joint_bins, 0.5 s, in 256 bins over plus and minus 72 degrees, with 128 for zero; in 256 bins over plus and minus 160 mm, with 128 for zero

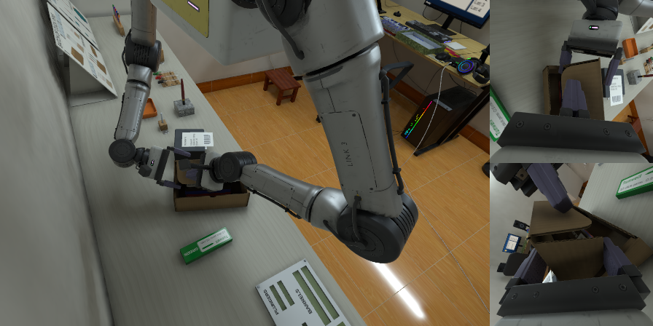R joints 0 19 -56 80 89 -83 110, 107 -14 888, -75 60 -26, 59 44 -67, 91. L joints -14 42 -73 117 149 30 66, 102 55 930, 37 -64 -67, -60 -72 35, 0. Torso joints 605. Base. Camera 318 484 1539, -46 -48 -75, -80 58 12

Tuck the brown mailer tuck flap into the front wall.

126 130 129 139 121 137 121 254 129 126 127 126 128 128 126 0 128 128 128 128
